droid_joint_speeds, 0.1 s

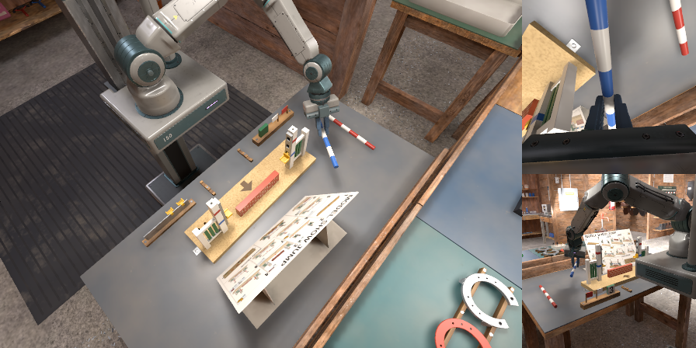R joints -81 64 -54 100 -130 -30 48, 535 338 906, 39 -15 -91, 59 80 13, 14. Torso joints 611. Base. Camera 813 -242 1686, -36 34 -87, 73 69 -3

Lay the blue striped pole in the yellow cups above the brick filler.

[0.03, -0.38, -0.22, 0.31, -0.25, -0.03, 0.19, 1.00, -0.006, 0.000, 0.000, 0.00]
